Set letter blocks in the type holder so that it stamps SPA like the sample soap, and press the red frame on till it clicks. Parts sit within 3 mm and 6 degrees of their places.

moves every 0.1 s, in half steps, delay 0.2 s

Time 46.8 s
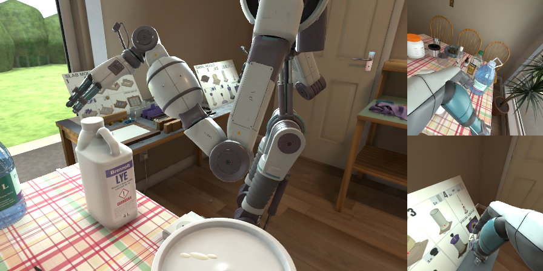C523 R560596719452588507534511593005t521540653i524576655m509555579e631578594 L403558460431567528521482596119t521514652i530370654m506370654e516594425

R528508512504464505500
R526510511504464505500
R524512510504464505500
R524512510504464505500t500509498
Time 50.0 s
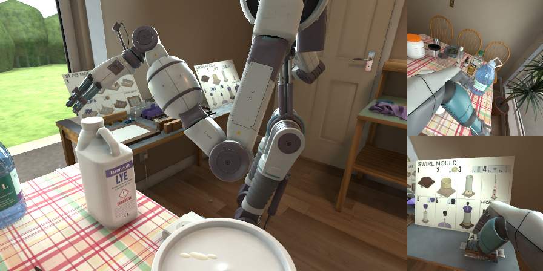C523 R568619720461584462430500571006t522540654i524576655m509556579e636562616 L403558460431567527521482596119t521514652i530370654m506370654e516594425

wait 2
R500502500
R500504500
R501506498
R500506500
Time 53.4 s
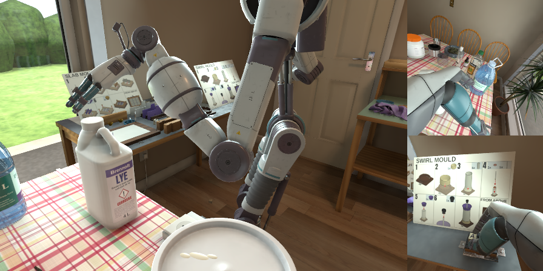C523 R568622720461584462430500571006t523540654i523577655m509556579e634563617 L403558460431567528521482596119t521514652i530370654m506370654e516594425

hold
R500502500t499504499i501494498
R500504500t501500500i500499500
R500506500t500499500i500501500
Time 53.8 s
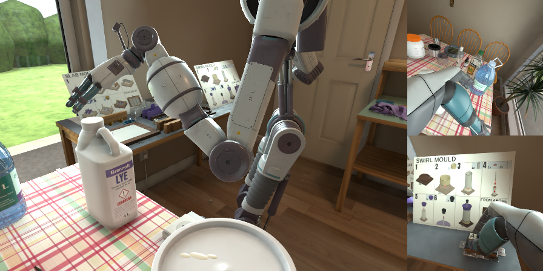C523 R568622720461584462430500571006t523540654i523577656m509556579e634563617 L403558460431567528521482596119t521514652i530370654m506370654e516594425

hold
Rt499499500i500500499
Rt500498500i500501500
Rt499494500i499505500m500500501
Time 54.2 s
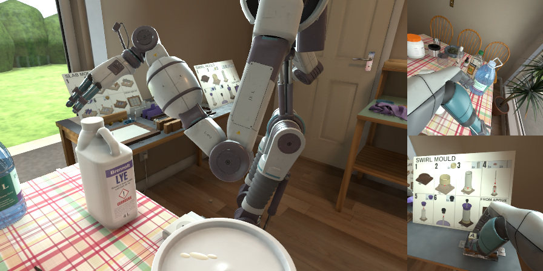C523 R568622720461584462430500571008t523539654i523579656m509556579e634563617 L403558460431567528521482596119t521514652i530370654m506370654e516594425

Rt498490499i499508499m500501504
Rt498489499i499508499m500499508
R500500500t499493500i499506500m500498510
Rm500498508
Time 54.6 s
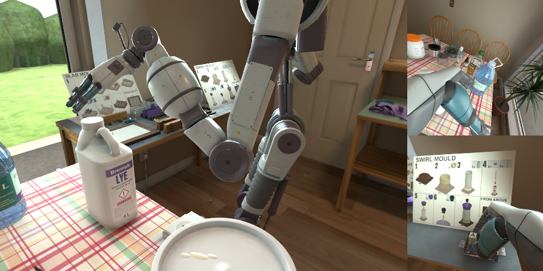C523 R568623720461584462430500571019t522531653i522585655m509556582e634563617 L403558460431567527521482596119t521514652i530370654m506370654e516594425

Ri500501500
Rm499500503
R500498500
R500496500
hold
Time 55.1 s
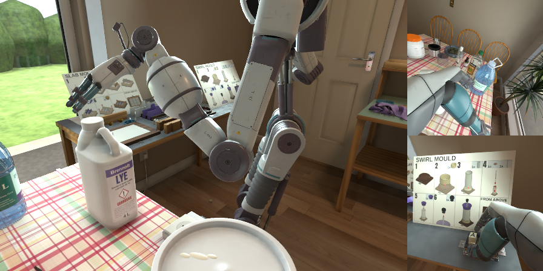C523 R568623720461584462430500571025t521526653i522590655m509554591e634563617 L403557460431567527521482596119t521514652i530370654m506370654e516594425

R500498500
hold
R498490499498502499500
R497476498
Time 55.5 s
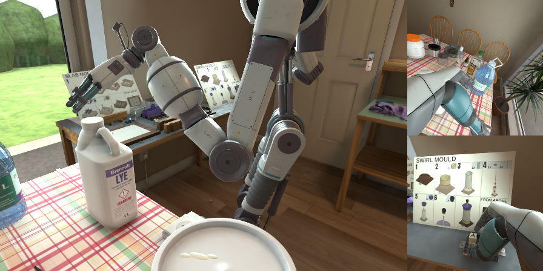C523 R568622720461584462430500571025t521526653i522590655m508554593e634563617 L403558460431567527521482596119t521514652i530370654m506370654e516594425

R487458494500502500500
R472442488502504501500
R458430481502508501500
R443424474502512501500
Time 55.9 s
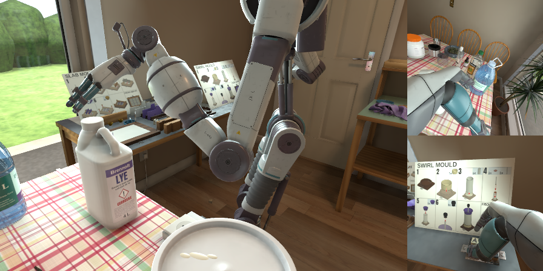C523 R566615719461584462431500573025t521526653i522590655m508554593e636562616 L403557460431567527521482596119t521514652i530370654m506370654e516594425

R432422469503514502500
R426426468503514502500
R424430467501514503500
R422434466502516504500
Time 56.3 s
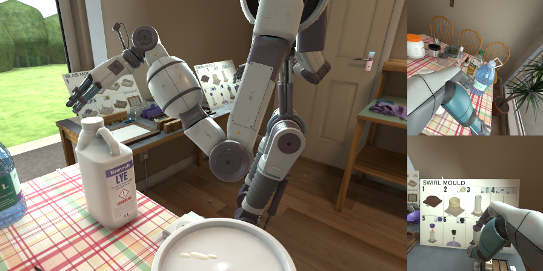C523 R553599714457585468438498579025t521526653i522590655m508554593e641561611 L403558460431567527521482596119t521514652i530370654m506370654e516594425

R420436466503516502500
R418436465503516502500
R415438466503516502500
R415442466503516502500
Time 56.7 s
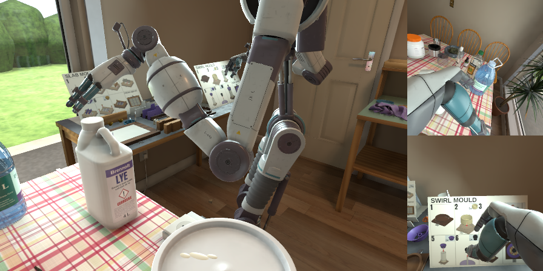C523 R536584707453585475448496585025t521526653i522590655m508554593e642561609 L403558460431567527521482596119t521514652i530370654m506370654e516594425

R414442468505516503500
R411444468505516503500
R410448467505516503500
R407450471505516503500
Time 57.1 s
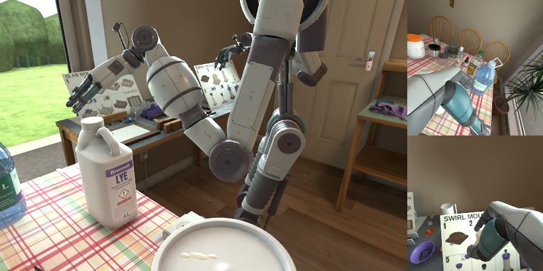C523 R517571700449585484460493591025t521526653i522590655m508554593e637564611 L403558460431567527521482596119t521514652i530370654m506370654e516594425

R405454474505518503500
R402462477505520503500
R397478481504520505500
R394494488502522504500
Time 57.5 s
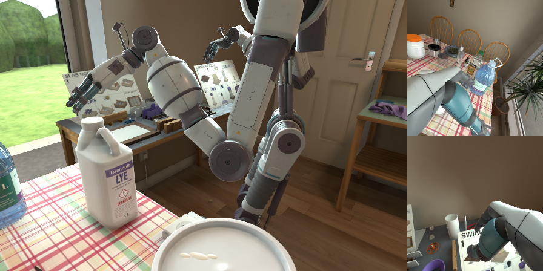C523 R496560694446584494473489595025t521526653i522590655m508554593e624569618 L403558460431567527521482596119t521514652i530370654m506370654e516594425

R394512493501526503500
R396526497501528503500
R400540499498528503500e391532498
R403548501495528504500e390530491
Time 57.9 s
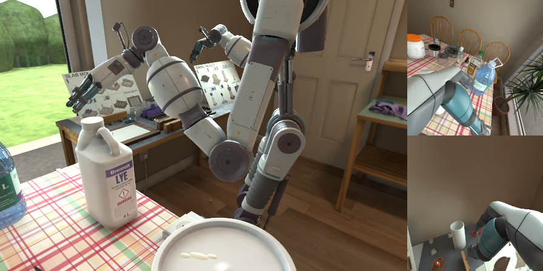C523 R476559692444583504488487598025t521526653i522590655m508554593e602576623 L403558460431567527521482596119t521514652i530370654m506370654e516594425

R405554502493528503500e388530480
R407560501493528503500e389526471
R410566501496528502500e395522465
R414574498496528502500e399520461
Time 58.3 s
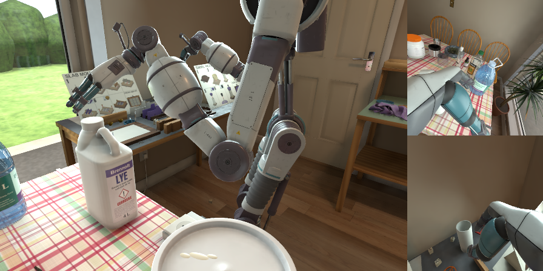C523 R452570692443581514512491599025t521526653i522590655m508554593e577583621 L403557460431567527521482596119t521514652i530370654m506370654e516594425

R418578499493526503500e405518460
R423580499495524504500e410512458
R427584497496522502500e418508458
R432588496496522502500e424502460
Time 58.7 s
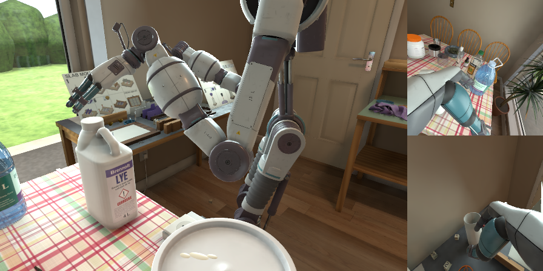C523 R433585693445581522532496595025t521526653i522590655m508554593e555587613 L403558460431567527521482596119t521514652i530370654m506370654e516594425

R438594494496520502500e430500461
R440596494498518503500e434496466
R448596493499516502500e441494470
R455590493499512502500e448492477
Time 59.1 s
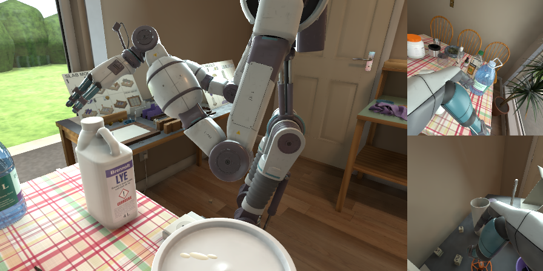C523 R419601692447580527544499590025t521526653i522590655m508554593e538587605 L403557460431567527521482596119t521514652i530370654m506370654e516594425

R468574494500508500500
R482554496500506500500
R492534495
hold
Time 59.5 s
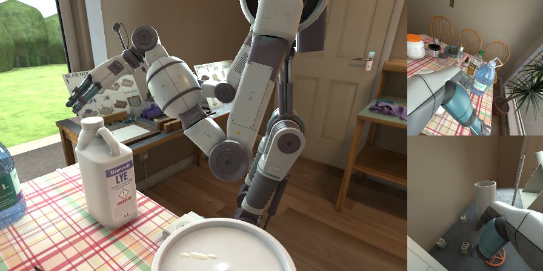C523 R409620691449580532553499585025t521526653i522590655m508554593e526585600 L403558460431567527521482596119t521514652i530370654m506370654e516594425

hold
hold
R500504500
R497504501
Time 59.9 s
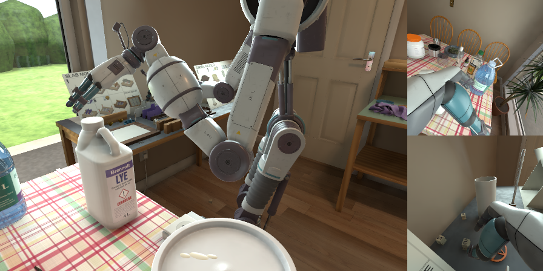C523 R408622690449580533554500584025t521526653i522590655m508554593e525585599 L403557460431567527521482596119t521514652i530370654m506370654e516594425

R494506501500502500500
R493508503
R493508503500502500500
R493506503
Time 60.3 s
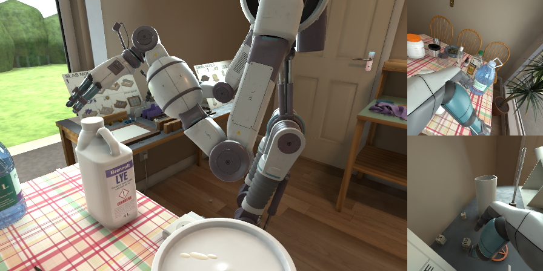C523 R407624690450580533555500584025t521526653i522590655m508554593e524585599 L403558460431567527521482596119t521514652i530370654m506370654e516594425

R492506502
R492508502500502500500
R493508503
R493508503
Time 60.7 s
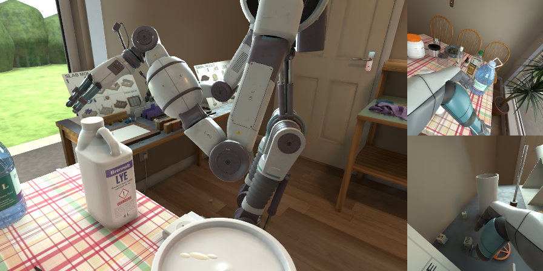C523 R405625691450580533555500583025t521526653i522590655m508554593e522584599 L403558460431567527521482596119t521514652i530370654m506370654e516594425

R493508503
R493508503
R496508502
R495506504
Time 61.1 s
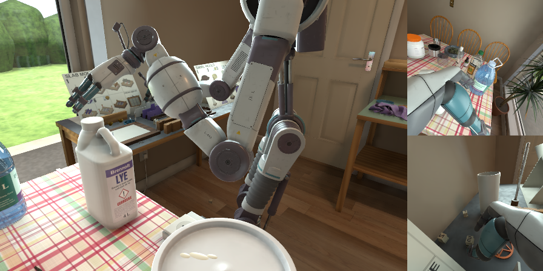C523 R404627692450580534556500583025t521526653i522590655m508554593e519583599 L403558460431567527521482596119t521514652i530370654m506370654e516594425

R495508504
R495510504
R495510504
R495508504
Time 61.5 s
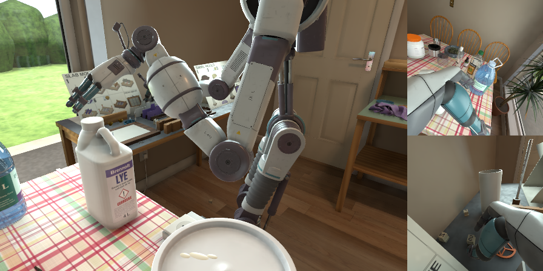C523 R403629692450580534556500583025t521526653i522590655m508554593e518582600 L403558460431567527521482596119t521514652i530370654m506370654e516594425

R496508502
R496508502
R497510501
R500512500
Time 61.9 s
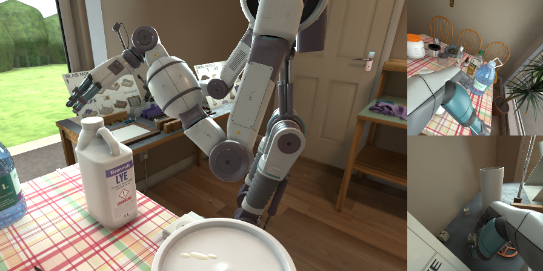C523 R402631693450580534556500583025t521526653i522590655m508554593e517581600 L403558460431567527521482596119t521514652i530370654m506370654e516594425

R500512500
R500500500
hold
hold
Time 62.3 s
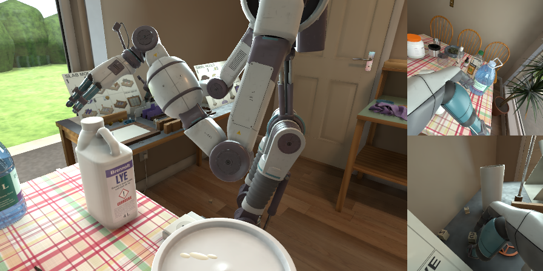C523 R402632693450580534556500583025t523526653i522590655m508554593e516580600 L403557460431567528521482596119t521514652i530370654m506370654e516594425

Rt499501500
hold
hold
R500492500t499500500
R500486500
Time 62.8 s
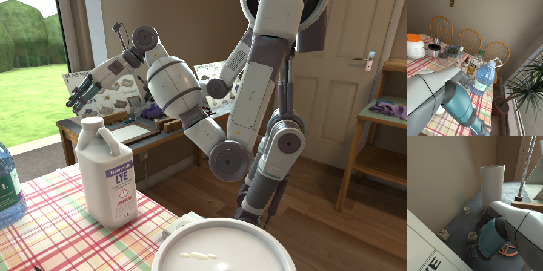C523 R402632693450580534556500583025t522527653i522590655m508554593e516581600 L403558460431567527521482596119t521514652i530370654m506370654e516594425

R500488500
hold
hold
hold
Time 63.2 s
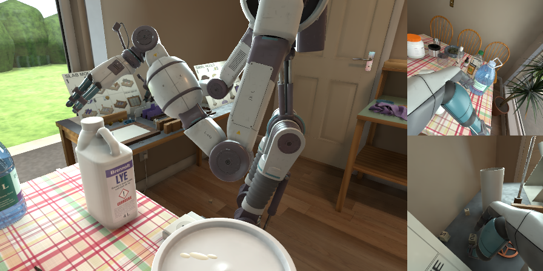C523 R402630693450580534556500583024t521527653i522590655m508554593e516581600 L403558460431567528521482596119t521514652i530370654m506370654e516594425

R498500499t500504500i500496500
Rt500505500i500495500
R498500499t500505500i500494500
Rt500505500i501494500
Rt500504500i501494500
Rt500504500i501494500
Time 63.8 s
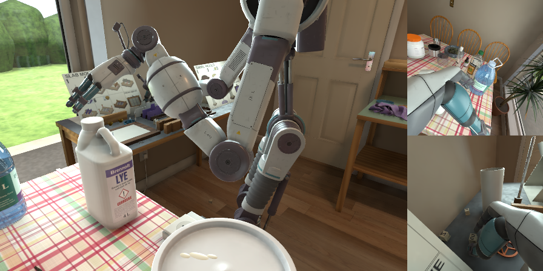C523 R401630693450580534556500583018t521532653i522585655m508554593e516581600 L403558460431567527521482596119t521514652i530370654m506370654e516594425

Rt500504500i500494500
Rt500505500i500495500
Rt500505500i501494500
Rt500501499i500497499
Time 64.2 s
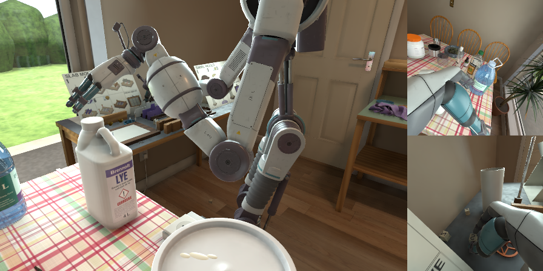C523 R401630693450580534556500583009t522537653i524578655m508554593e516581600 L403558460431567527521482596119t521514652i530370654m506370654e516594425

Rt500505498i501494498m500500498
Rt500508497i501492497m501499496
Rt501509498
Rm500500496
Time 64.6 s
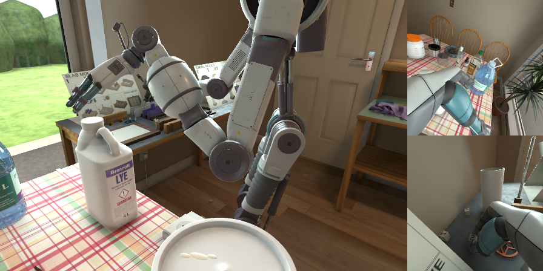C523 R401630693450580534556500583007t521537653i524575655m508554592e516581600 L403558460431567527521482596119t521514652i530370654m506370654e516594425

Rm500500496
R501492498i501492498m500500496
R504476498m500500496
R514460492500496500500
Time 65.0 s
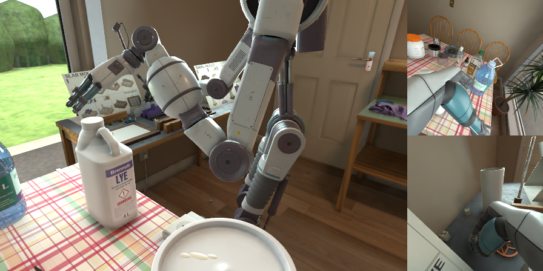C523 R401630693450580534556500583006t521538653i524575655m509554587e516581600 L403558460431567527521482596119t521514652i530370654m506370654e516594425

R530446486501490503500m500500496
R550442477501482503500
R567440468501476503500e606540504
R576444465502472504500m500501498e622536508
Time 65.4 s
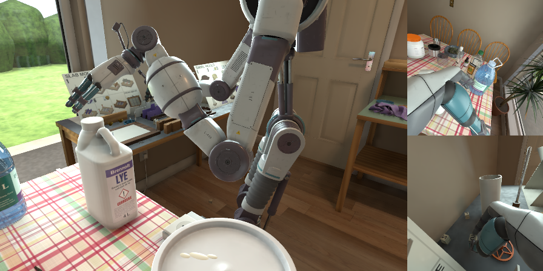C523 R405622691448579532553500585006t521538653i524575655m509554582e522584599 L402558460431567528521482596119t521514652i530370654m506370654e516594425

R583450462502470504500e628528509
R584454460501470503500e629518512
R586458459499468502500e630510517
R586460459499468502500e632500523
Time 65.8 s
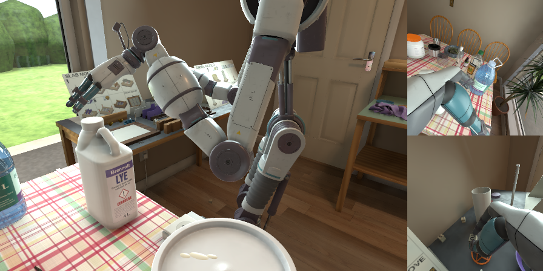C523 R418611684442578524538500592006t521538653i524575655m509554580e547591600 L403558460431567528521482596119t521514652i530370654m506370654e516594425

R584458460499468502500e631488527
R584454463500468500500m500501499e625476533
R584454463499466497500e623466537
R584454463500466496500e621458540
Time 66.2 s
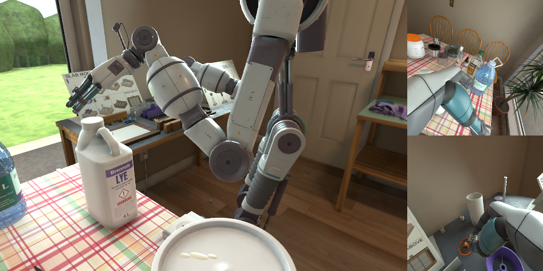C523 R439600674437577509514500599006t521538653i524575655m509555579e574592605 L403557460431567528521482596119t521514652i530370654m506370654e516594425

R584448467499468497500e619446543
R585452470499468497500e619438539
R584450475500468500500e619430532
R589454475497470501500e622424524
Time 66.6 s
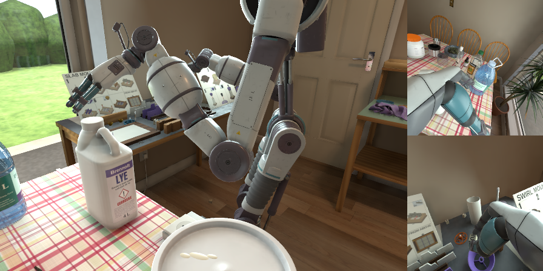C523 R458590666438579495490499600007t521538653i524575655m509556578e601583612 L403558460431567528521482596119t521514652i530370654m506370654e516595425

R592456477496470502500
R585464480498470503500
R575470481498474503500
R558478482498480503500
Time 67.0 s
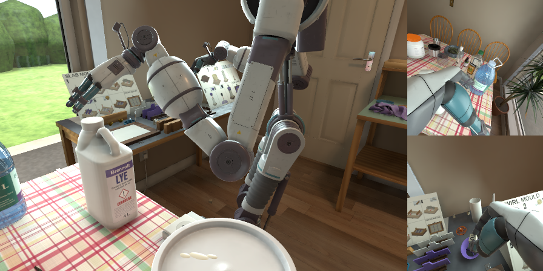C523 R475581661440579483471498596007t521538653i524575655m509556578e627568617 L403558460431567528521482596119t521514652i530370654m506370654e516594425

R539486487498484503500
R522492495
hold
hold
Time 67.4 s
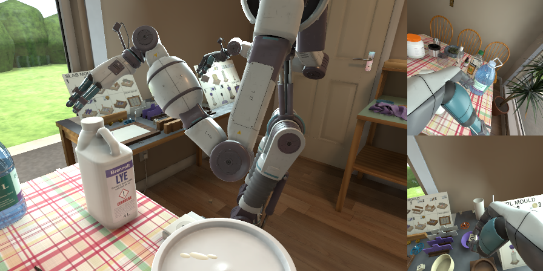C523 R490574656443577472454498589007t521538653i524575655m509556578e643555616 L403557460431567528521482596119t521514652i530370654m506370654e516594425

hold
R500500500
R501500498500498500500
B499497498
